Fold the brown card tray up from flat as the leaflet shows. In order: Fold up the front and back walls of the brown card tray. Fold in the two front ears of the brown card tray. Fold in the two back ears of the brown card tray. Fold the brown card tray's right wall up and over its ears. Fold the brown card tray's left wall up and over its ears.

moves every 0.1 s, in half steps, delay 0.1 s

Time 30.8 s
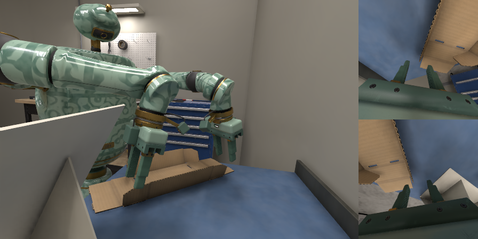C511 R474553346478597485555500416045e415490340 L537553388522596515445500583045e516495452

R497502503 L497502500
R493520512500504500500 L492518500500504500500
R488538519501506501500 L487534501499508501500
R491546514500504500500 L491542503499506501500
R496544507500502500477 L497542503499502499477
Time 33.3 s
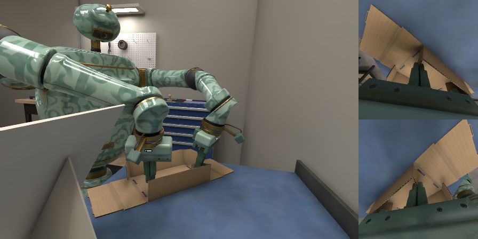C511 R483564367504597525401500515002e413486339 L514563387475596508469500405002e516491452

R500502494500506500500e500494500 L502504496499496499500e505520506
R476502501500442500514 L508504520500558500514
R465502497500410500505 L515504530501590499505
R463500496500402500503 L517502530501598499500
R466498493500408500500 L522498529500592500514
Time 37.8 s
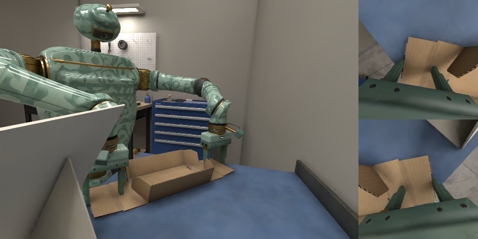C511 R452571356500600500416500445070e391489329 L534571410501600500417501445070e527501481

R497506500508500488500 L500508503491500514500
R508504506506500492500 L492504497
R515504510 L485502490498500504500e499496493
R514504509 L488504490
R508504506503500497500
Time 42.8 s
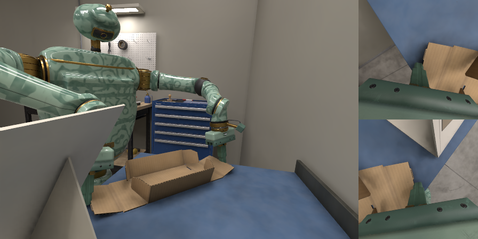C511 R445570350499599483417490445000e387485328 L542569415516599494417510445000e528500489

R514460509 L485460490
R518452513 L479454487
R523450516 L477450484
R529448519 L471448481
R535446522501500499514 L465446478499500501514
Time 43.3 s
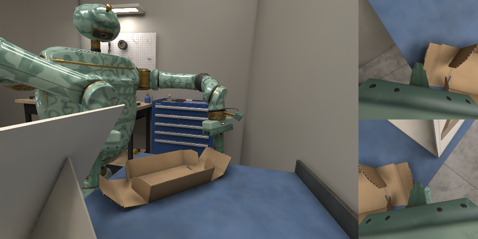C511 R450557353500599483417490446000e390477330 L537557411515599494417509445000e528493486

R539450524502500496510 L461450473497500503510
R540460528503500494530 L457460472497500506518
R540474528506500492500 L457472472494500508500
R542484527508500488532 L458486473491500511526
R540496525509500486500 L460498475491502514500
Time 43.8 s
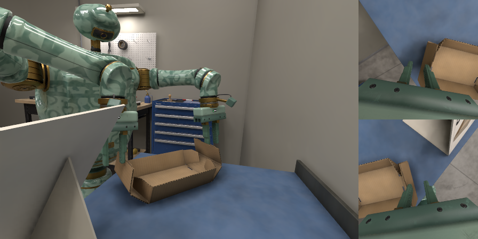C511 R461548361506599487416498445050e397473334 L526547404510599489417502445050e527489482

R536508524512500483513 L464508476489500518513
R532518522512500481500 L465518478488500519500e501516499
R529526519511500482500 L468526481490500515500
R519522515506500489500 L490510495500500508500
R507512504 L521478513514502500500
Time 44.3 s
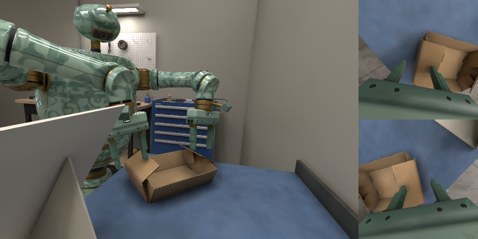C511 R470552366520598496417515446063e398480332 L518550399496598482417487445063e528492481

L540458525524502494500
L544452530527502491500
L529460519520528492500
R497502500 L503472503510566496509
L486484491504586499500
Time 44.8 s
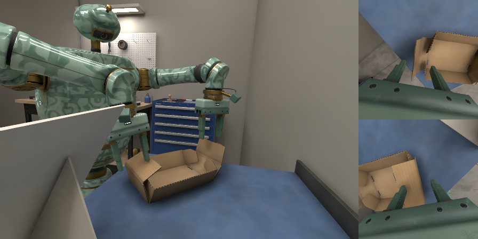C511 R470552366521598496417516446063e398480332 L525540404500600500406500467072e526485476

L479490487501590499511
L474498484500590500500
L468512481500590500511
L474524484500588500500
L485534490500588500511
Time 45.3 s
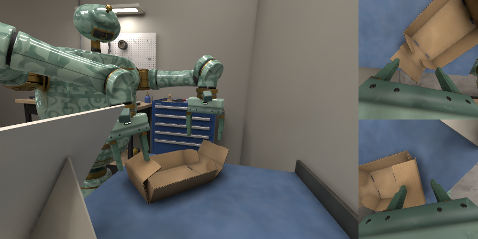C511 R470552366521598496417516446063e398480332 L518542399500600500414500551094e525492471

L494536497500576500500
L500534503500558500505
L501530504500534500500
L503524503
L501514501
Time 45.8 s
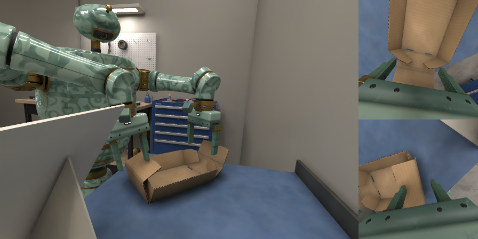C511 R470552366521598496417516446063e398480332 L518551399500600500445500584110e525501471

hold
hold
L501516504
L503532506
L501530504
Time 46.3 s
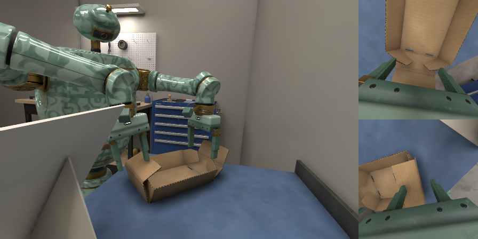C511 R470552366521598496417516446063e398480332 L519555400500600500445500583110e525504471

L499520501
L493522498
L490522495500500500487
L486524494
L485524492497498500488
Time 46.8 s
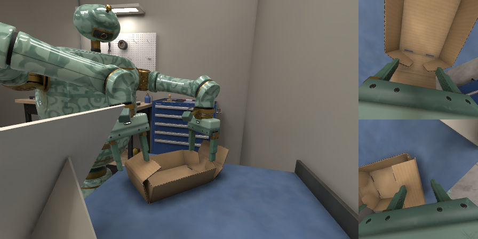C511 R470552366521598496417515446063e398480332 L518556399501600501445500583095e524504471

L483528494
L487526495499500501490
L490530498
L492526500500498500490
L490528498501498501500
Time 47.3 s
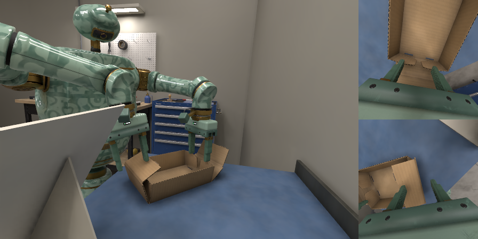C511 R469553366521598496417515446063e398480332 L516557398501600500445501583059e524505469

L492524500500500503493
L493524498
hold
hold
L496520501
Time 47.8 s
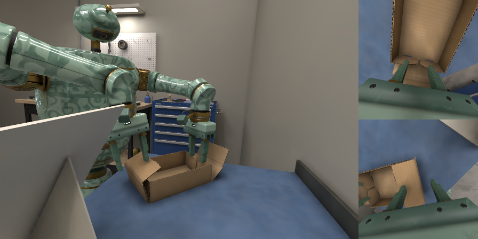C511 R469552366521598496417515446063e398480332 L515558397501600500445501583050e524506469

hold
hold
R504520502500500486495
R508534506497502473487
R511532509492504474500
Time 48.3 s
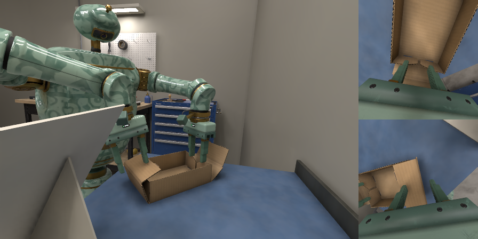C511 R470556367531595495419523446050e395484331 L515558397501600500445501583050e524506469

R515522510488504481491
R518520513479504495500 L499518501
R517522512470504509496
R511528509467504514500
R507536504467504514494
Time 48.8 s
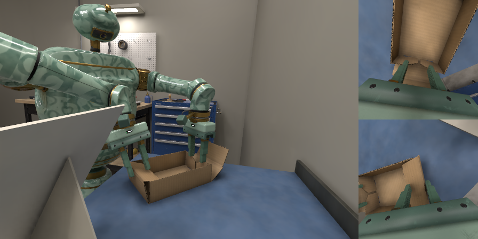C511 R474560370534590473418514445037e408483337 L515558397501600500445501583050e524506469

R500538500469502510500
R497530497473500506495
R494518497483500502500
R496510496494500500492
R496504496
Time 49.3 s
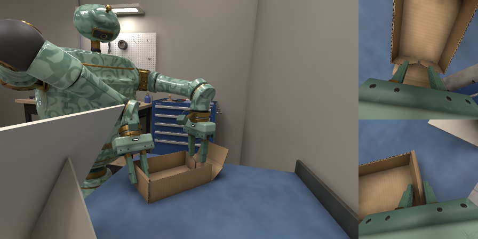C511 R474567370530584455417500444020e419484344 L515558397500600500445501583050e524506469

R493498493501500501492
R492496494
R492496494
R492498494500502503493
R493498493500502503493
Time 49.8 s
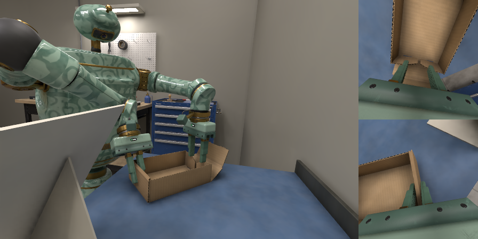C511 R472566369530585456417500445011e418484343 L515558397500600499445501583050e524506469

R496498496499500501495
R496500496499500501495
R496498496500500500495
hold
hold
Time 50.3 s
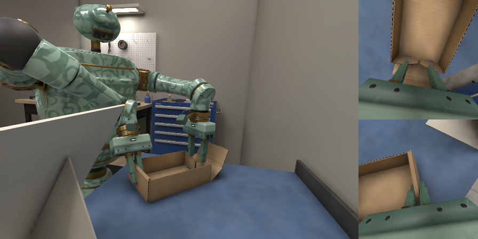C511 R472566369529584455417499445009e418483343 L514558397500600499445501583050e524506469

R499498499
R499498499501500499500
hold
hold
L500510503
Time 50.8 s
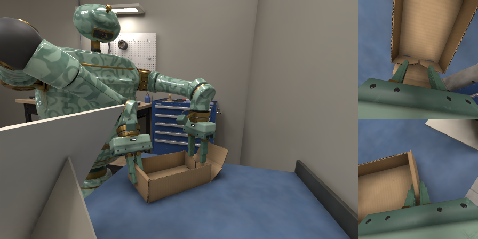C511 R472566369529584455417498445008e418483343 L514558397500600499445501583050e524506469

L500484503
L497460494501488501497
L485454473501454507500
L470466454502424514483
L458480443504412516500
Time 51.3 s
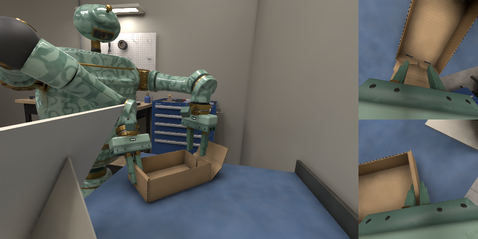C511 R472566368529585455417499445008e418483343 L511550391494600500421495561033e522499463

L448488439504410516487
L437494438501410516500
L430500440501410516488
L429502438501410516500
L430504440501416516494
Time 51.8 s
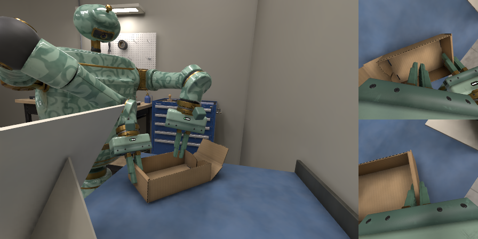C511 R472566368529585455417499445008e418483343 L494549374482598493404481480006e515494450

L433506445500432514500
L435510451500454508500
L439514458498478504500
L450518467
L474522484
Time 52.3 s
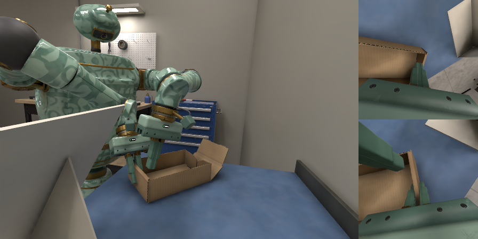C511 R472566368529585455417500445008e418483343 L478553362479597486420475446000e506495439

L492524497
L499522501
L500522500
L499524501
L500528503
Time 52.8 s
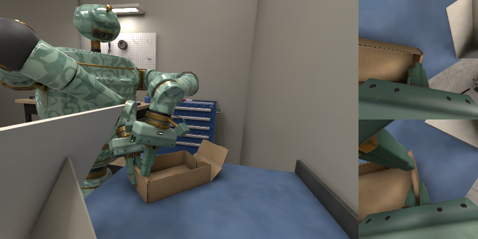C511 R472567368529585456417500445008e418484342 L477556361478596485420473446000e506497439

hold
hold
R500492500500500500508 L500530500
L500532500
R500494500 L500534500
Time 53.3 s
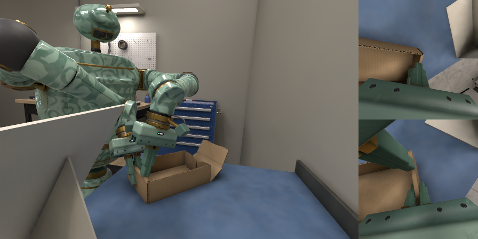C511 R472567368529585456416500445010e418484343 L477556361477596485420473446000e506498439

R501498501500500500508 L500532500
L500534500
R501500501 L500536500
hold
hold
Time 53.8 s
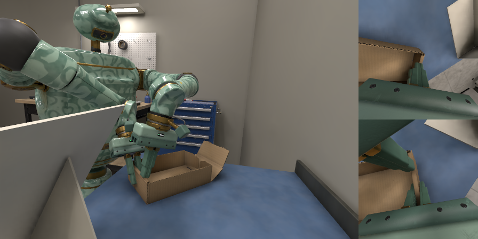C511 R472567368529584455416500445010e418484343 L477557361477596485420473446000e506498439

R501502499
hold
hold
hold
R501502499500500500514
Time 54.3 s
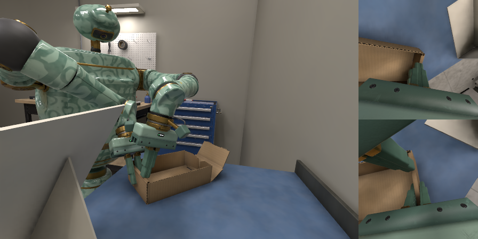C511 R472567368529584455416500445009e418484343 L477557361477596485420473446000e506498439

R501502499500500500503
R501502499501500501507
L500514500
R500502497500500500504 L500488500
R499498499 L512470508
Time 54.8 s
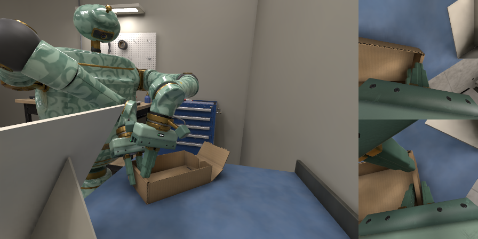C511 R472567368529585455416500445022e418484343 L477556361478596486420474446000e506497439

R497490503 L530462524500502497514
R498480504505500509500 L544470535499514496509
R500470500512500519500 L551480540497532494530
R501462499515502525500 L556488546499550490500
R501456501516502526500 L558494553500564489540
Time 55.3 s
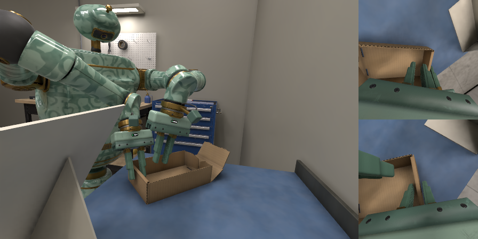C511 R472561368519590461416494445022e416479343 L489549370480597489409478466036e513494447

R501456501516502523500 L560496559499570487528
R503460500516502523478 L563498562499572487536
R501474501511502517500 L563502562500574486500
R501490501504500507500 L562504560500574486518
R499506501 L555506558499574487500
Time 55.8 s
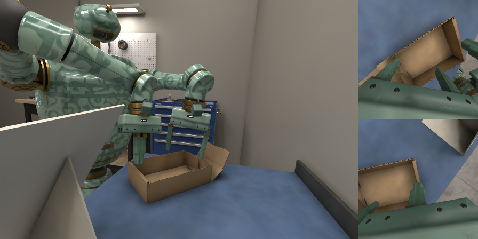C511 R473552368502596472418486445000e416474344 L506549386489599498406490533110e520497459

R497518500 L548510554499572487500
R497524500 L544512550498572486500
R500524500 L539514548498570486500
R500522500 L526520533500550492500
R497520500 L509528513502520496500
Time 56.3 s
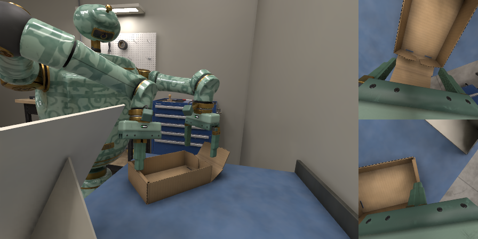C511 R473557368503596471418486445000e417477343 L517552399500600500444500583110e525503471

R497522500 L501532501
L499526499
R497522500 L499516499
L496508496500500500487
L493508493
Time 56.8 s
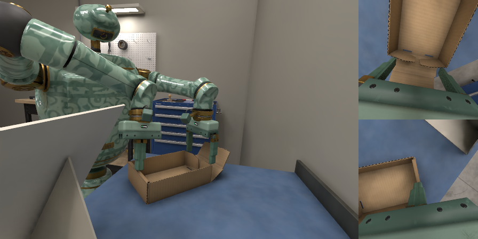C511 R473557368503596471417486445000e417477344 L517557399500600500445500584098e524506471

L493510493500500500486
L492514491
L493514493500498500488
L493516493
L495516491497498500489
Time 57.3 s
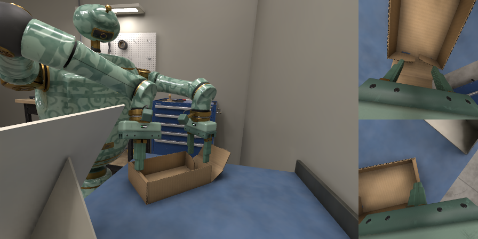C511 R473557368503596471418486445000e417477344 L515558398500600501445499584072e524506469

L495518491
L496518493497498500491
L496518493
L497520491499498499500
hold
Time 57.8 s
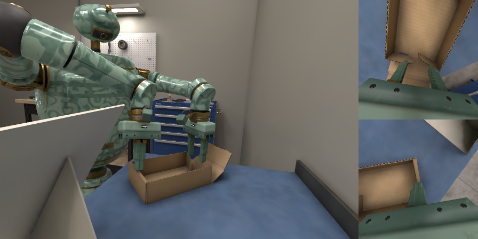C511 R472557368503596471417486445000e417477344 L514558398500600502445498584054e523506468

hold
hold
L500506494
L500494494
L502474493
